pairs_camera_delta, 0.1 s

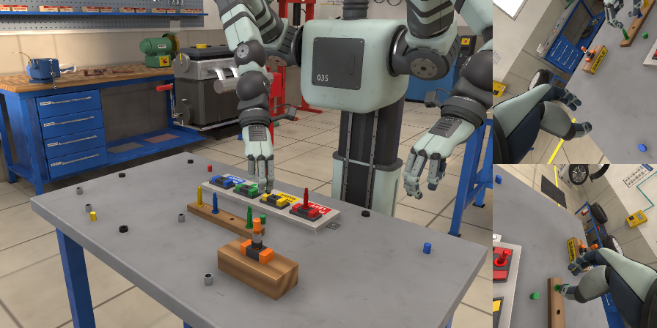R 33 41 800, -1 94 33, 8 33 -94, 28, tips 13 19 104, 20 60 105, 5 60 105, -8 34 55. L 288 38 653, 1 94 34, 84 -19 51, 34, tips 13 -16 104, 20 -62 105, 5 -63 105, -9 -34 55. Base. Camera 411, 0 -94 -34

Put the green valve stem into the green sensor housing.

R: position x=-24 y=+11 z=-8 rotation rx=+0.6 ry=+6.3 rz=+1.7 grip=-1 thumb thumb_x=+0 thumb_y=+0 thumb_z=+0 index index_x=+0 index_y=+0 index_z=+0 middle middle_x=+0 middle_y=+0 middle_z=+0 ring ring_x=+0 ring_y=+0 ring_z=+0 | L: position x=+0 y=+0 z=+0 grip=+1 thumb thumb_x=+0 thumb_y=+1 thumb_z=+0 index index_x=+0 index_y=+0 index_z=+0 middle middle_x=+0 middle_y=+0 middle_z=+0 ring ring_x=+1 ring_y=+1 ring_z=+0
